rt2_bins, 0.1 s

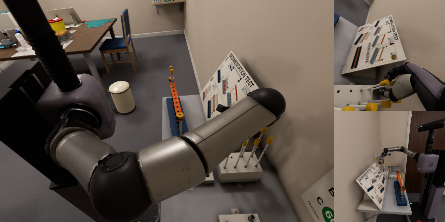R 577 -166 1029, 0 0 -100, 73 68 0, 22, tips 13 22 104, 20 57 105, 6 57 105, -8 34 56. Base. Camera 310 -466 1437, 4 74 -67, 99 -14 -9

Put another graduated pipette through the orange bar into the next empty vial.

0 128 129 128 128 128 128 198 128 130 128 128 126 128 128 124 128 128 128 128 128 128 128
